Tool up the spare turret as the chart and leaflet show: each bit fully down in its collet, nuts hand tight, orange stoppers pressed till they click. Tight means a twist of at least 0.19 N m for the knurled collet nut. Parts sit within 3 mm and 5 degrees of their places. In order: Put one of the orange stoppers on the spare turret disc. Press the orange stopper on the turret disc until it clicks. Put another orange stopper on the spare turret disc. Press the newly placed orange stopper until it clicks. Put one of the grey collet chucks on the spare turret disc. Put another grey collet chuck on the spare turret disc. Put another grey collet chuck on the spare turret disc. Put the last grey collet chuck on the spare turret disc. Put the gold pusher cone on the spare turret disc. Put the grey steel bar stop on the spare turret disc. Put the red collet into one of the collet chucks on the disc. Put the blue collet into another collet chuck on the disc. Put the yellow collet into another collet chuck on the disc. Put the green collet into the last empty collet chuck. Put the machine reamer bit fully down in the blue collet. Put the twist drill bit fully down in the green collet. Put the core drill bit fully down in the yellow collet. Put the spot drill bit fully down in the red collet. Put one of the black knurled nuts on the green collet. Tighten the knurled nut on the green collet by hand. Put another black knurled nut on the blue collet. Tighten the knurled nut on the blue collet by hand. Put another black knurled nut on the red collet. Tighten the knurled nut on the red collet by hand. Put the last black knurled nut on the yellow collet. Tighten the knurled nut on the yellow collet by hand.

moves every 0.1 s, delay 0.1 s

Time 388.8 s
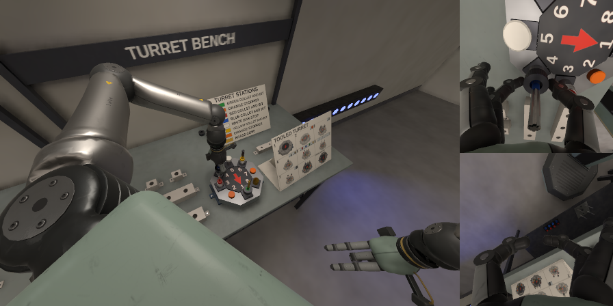C550 R599636264494600500400494502018t500481629i523602629m500518631r477602629e640536207 L487655359499600502549502413037t500528645i523419644m500473647r477418644e424546348 E532550

L500499499500473500500t500500499m500500499
L500499499500456499500t500502500m500498500
Re500500501 L500500499501448499500t500503500m500498500e502504501
L500500499501447500500
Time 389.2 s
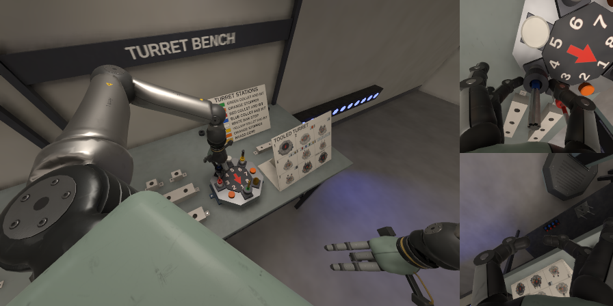C550 R599636264494600500400494502018t500481629i523602629m500517631r477602629e640536207 L487655359499600501578501438040t500529644i523418643m500471646r477418644e424548348 E532550

L501499499500445500500t500501500i500499499r500498499
L500499499500445500500t500501500i500489494r500489493
L500499499500446500500i500487492r500488493
L500499499500447500500t500501500i500487491m500499500r500489492e501504501
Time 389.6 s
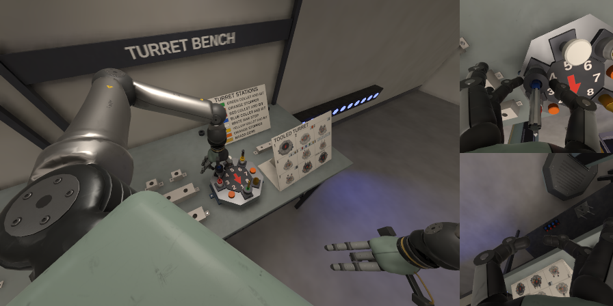C550 R599636264494600500400494502018t500481629i523602629m500518631r477602629e640536207 L487655359498600500597501523043t500531644i523411640m500470646r477412640e423551348 E532550

L500499499501446500500i500495496r500490492
L500499499501450500500i500495496r500491493
L500499499500468500500
Li500495496r500497497
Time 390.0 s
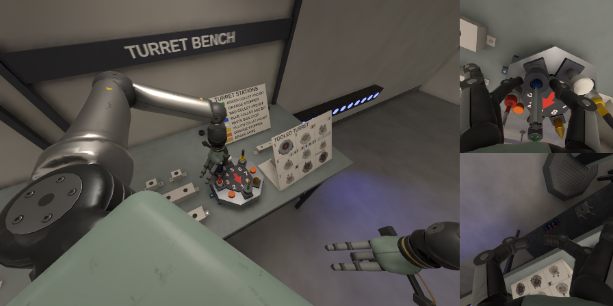C550 R599635264494600500400494502018t500481629i523602629m500517631r477602629e640535207 L487654359499600500561501580045t500532644i523406636m500469646r477401632e423551347 E532550

Lr500499499
Li500496497r500499499
Lt500499500i500495495m500501500
Lt500496500m500505500
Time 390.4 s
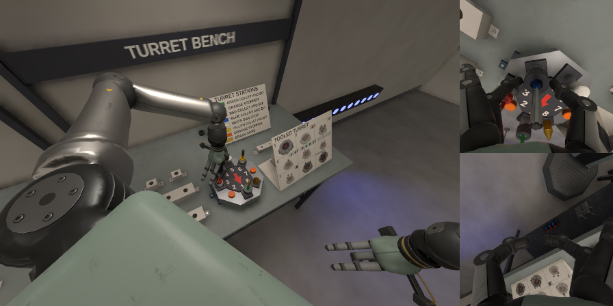C550 R599635264494600500400494502018t500481629i523602629m500518631r477602629e640535207 L487654359499600499553501585045t500532644i523401633m500469646r477400631e423552347 E532550

L499499499500501500500i500497497r500498498
L499499499500504500500t500496500m500505500
L499500499500509500500t500501500m500501500
L499500499500526500500t500488497i500502502m500519494r500499499e505495502
